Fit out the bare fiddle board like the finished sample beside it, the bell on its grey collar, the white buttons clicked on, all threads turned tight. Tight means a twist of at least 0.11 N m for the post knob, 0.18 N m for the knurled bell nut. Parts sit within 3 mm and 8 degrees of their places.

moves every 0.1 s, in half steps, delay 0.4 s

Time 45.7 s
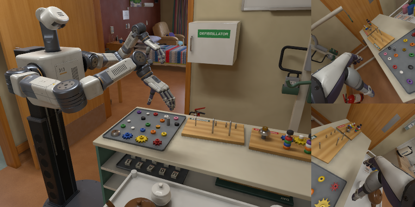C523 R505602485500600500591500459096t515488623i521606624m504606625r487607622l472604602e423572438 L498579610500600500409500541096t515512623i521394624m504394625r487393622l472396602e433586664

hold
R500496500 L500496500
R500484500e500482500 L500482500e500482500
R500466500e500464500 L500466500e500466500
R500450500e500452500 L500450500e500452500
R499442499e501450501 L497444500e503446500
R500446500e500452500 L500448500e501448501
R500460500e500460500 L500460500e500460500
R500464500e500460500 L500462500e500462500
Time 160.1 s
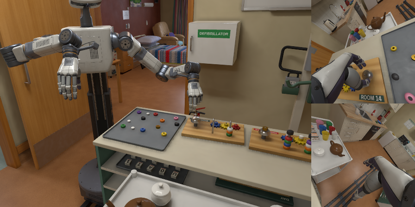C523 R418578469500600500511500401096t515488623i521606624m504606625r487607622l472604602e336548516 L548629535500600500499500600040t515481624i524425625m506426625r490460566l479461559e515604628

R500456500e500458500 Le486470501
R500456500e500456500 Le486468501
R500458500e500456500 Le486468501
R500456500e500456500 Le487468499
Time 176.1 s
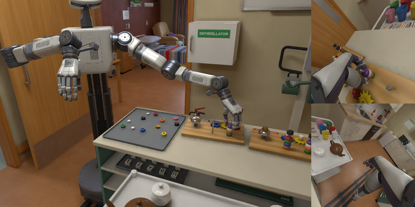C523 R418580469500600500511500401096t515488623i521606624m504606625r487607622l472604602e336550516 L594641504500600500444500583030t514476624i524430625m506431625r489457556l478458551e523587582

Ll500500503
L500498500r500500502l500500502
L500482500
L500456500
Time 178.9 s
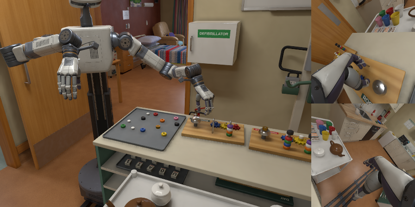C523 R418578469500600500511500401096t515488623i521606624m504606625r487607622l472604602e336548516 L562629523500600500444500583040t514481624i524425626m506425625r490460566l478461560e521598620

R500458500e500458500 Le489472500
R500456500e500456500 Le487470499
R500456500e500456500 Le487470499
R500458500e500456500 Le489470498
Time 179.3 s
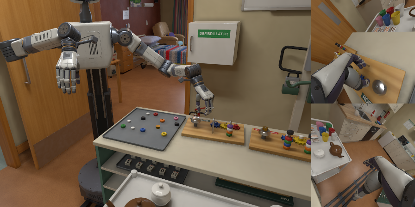C523 R418571469500600500510500401096t515488623i521606624m504606625r487607622l472604602e336541516 L562629523500600500443500582040t514481624i524425626m506425625r490460566l478461560e519594620

R500458500e500458500 Le489470498
R500460500e500458500 L499500499e489470498
R500466500e500464500 Le490474496
R500470500e500470500 L500498500e491478497
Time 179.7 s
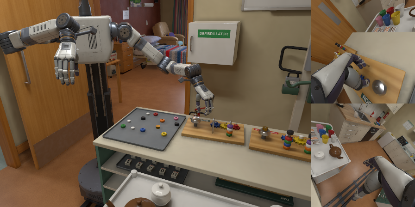C523 R418562469500600500511500401096t515488623i521606624m504606625r487607622l472604602e336532516 L562629523500600500443500582040t514481624i524425626m506425625r490460566l478461560e517588619

R500476500e500476500 Le493482499
R500482500e500482500 Le496486499
R500488500e500488500
L500498500
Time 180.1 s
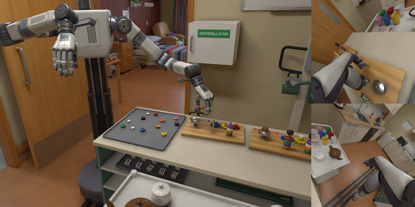C523 R418554469500600500511500401096t515488623i521606624m504606625r487607622l472604602e336524516 L562629523500600500443500582040t514481624i524425626m506425625r490460566l478461560e515582619

hold
hold
L474504517500512500500
L446512535500524500500
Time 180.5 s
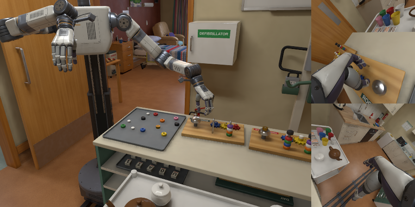C523 R418550469500600500511500401096t515488623i521606624m504606625r487607622l472604602e336520516 L562629523500600500443500582040t514481624i524425626m506425625r490460566l478461560e514579618

L421520550500534500500
R500498503 L411520554500538500500
L409522557500540500500
L407522556500540503500
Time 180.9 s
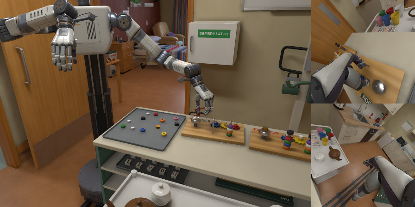C523 R418550469500600500510500401096t515488623i521606624m504606625r487607622l472604602e336520516 L561629524500600500445500584040t514481624i524425626m506425625r490460566l478461560e514579620

L407524556500540503500
L409522554499540501500
L407524556500540500500
L410522556500540500500
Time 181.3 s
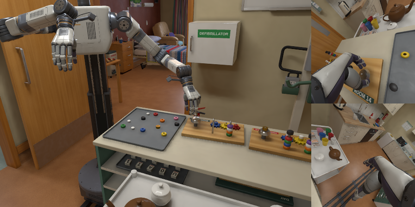C523 R418550469500600500511500401096t515488623i521606624m504606625r487607622l472604602e336520516 L543633535501600500468500595040t514481624i524425626m506425625r490460566l478461560e511577636

L416528553501538501500
L425536545501536501500
L453548527501522501500
L476556514e486516498
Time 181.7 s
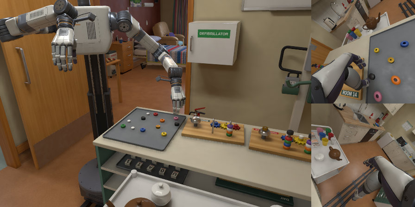C523 R418550469500600500511500401096t515488623i521606624m504606625r487607622l472604602e336520516 L525638546501600500496500600040t514481624i524425626m506425625r490460566l478461560e509573649

L493540505e486520495
L497518500499500501500
hold
hold
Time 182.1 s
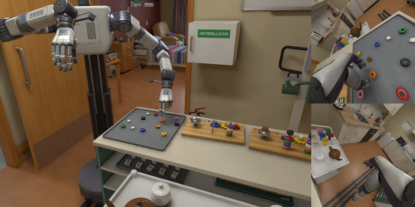C523 R418550469500600500510500401096t515488623i521606624m504606625r487607622l472604602e336520516 L510645555501600500519500598040t514481624i524425626m506425625r490460566l478461560e509568654

hold
hold
L503512500
L503526500
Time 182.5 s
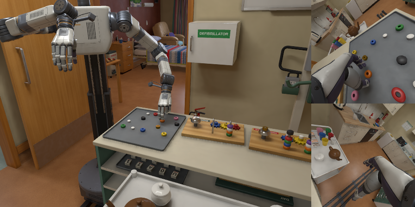C523 R418550469500600500510500401096t515488623i521606624m504606625r487607622l472604602e336520516 L509651555500600500520500598040t514481624i524425626m506425625r490460566l478461560e507571654

L500530500
L500526500
L500518500
L501510499
L500504500
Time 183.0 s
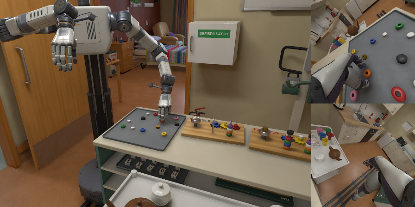C523 R418550469500600500510500401096t515488623i521606624m504606625r487607622l472604602e336520516 L509653556500600500520500598040t514481624i524425626m506425625r490460566l478461560e507572653

hold
hold
L500500500t501500500
hold
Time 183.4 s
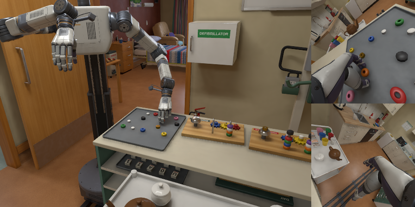C523 R418550469500600500511500401096t515488623i521606624m504606625r487607622l472604602e336520516 L509657555500600500519500598040t514481624i524425626m506425625r490460566l478461560e506573651

Lt501488500i500513500m500512500
hold
Lt500489500i500509500m500511500
Lt500497499i499502499m500501499
Lt500493497i499503498m500501498r500500497l501499498
Lt501491497i499504498m500502498
